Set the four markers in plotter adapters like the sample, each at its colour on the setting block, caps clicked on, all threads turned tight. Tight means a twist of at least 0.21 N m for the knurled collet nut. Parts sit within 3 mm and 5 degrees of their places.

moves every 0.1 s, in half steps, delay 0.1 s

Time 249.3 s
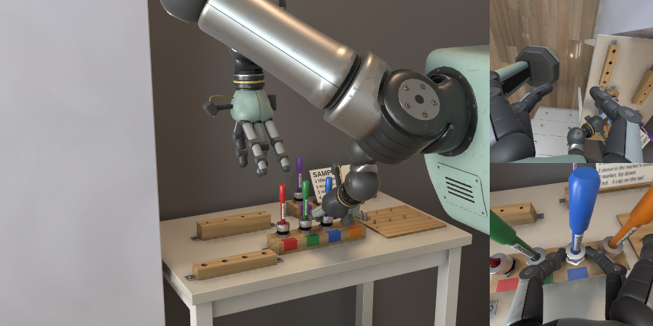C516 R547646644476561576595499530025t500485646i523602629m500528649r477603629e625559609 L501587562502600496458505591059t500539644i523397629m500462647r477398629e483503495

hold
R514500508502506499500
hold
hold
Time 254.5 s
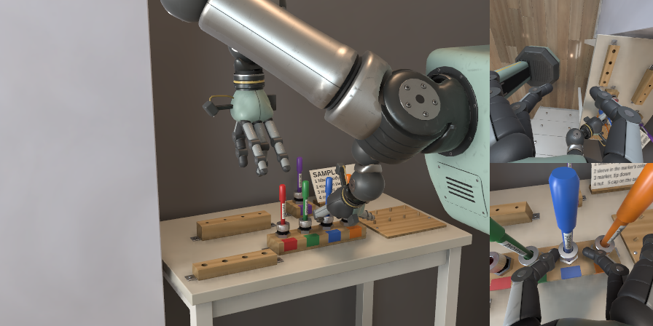C516 R550646644475560576595498532034t500474646i523602629m500526646r477603629e628558611 L501587562502600496458505591059t500539644i523397629m500462647r477398629e483503495

hold
hold
hold
hold
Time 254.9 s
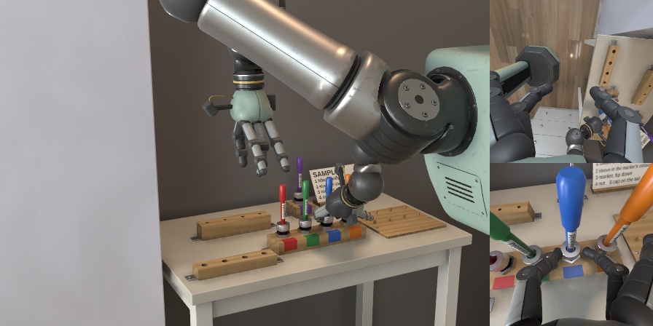C516 R550646644475560576595498533031t500477648i523602629m500526646r477603629e627558610 L501587562502600496458505591059t500539644i523397629m500462647r477398629e483503495

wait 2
R513502510
R511502513
R510500515
R511500517
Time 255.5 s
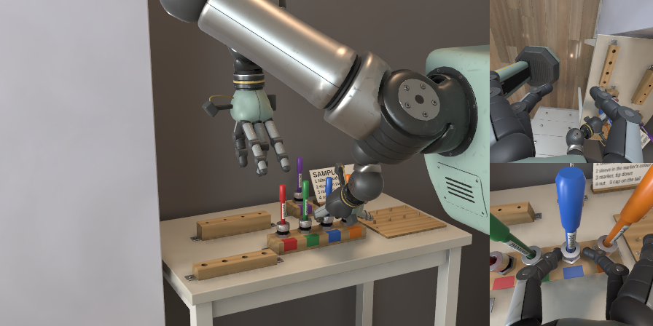C516 R549646644475560576594498533031t500477648i523602629m500526646r477603629e627557611 L501587562502600496458505591059t500539644i523397629m500462647r477398629e483503495

R510502520
R511502522
hold
hold
